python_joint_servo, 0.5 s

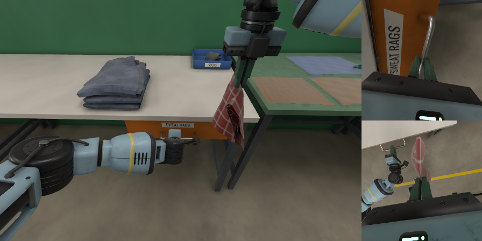R joints 146 25 -92 74 -71 103 51, 575 -153 1045, -1 0 -100, -1 -100 0, 5. L joints 106 11 -105 77 -160 61 5, 679 21 706, 79 -2 -62, -62 2 -79, 12. Torso joints 320. Base. Head 0 42. Camera 225 0 1227, 74 0 -67, 0 -100 0
right.servo_j([2.541, 0.441, -1.600, 1.299, -1.247, 1.803, 0.897])
right.gripper.move(0.005)
left.servo_j([1.853, 0.185, -1.839, 1.345, -2.792, 1.072, 0.089])
left.gripper.move(0.012)
torso.move(0.320)
base.move(0.000, 0.000, 0.000)
head.move(0.000, 0.733)

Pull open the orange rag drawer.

right.servo_j([2.542, 0.441, -1.599, 1.300, -1.247, 1.803, 0.899])
left.servo_j([1.852, 0.192, -1.839, 1.365, -2.799, 1.085, 0.099])
left.gripper.move(0.008)
head.move(-0.003, 0.732)
